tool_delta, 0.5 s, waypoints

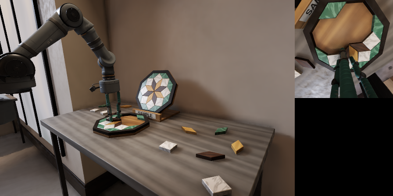R -200 269 838, 0 100 0, 72 0 -70, 41. Base. Camera 317, -1 21 98, 100 6 0

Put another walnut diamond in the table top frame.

R499501506500500500497
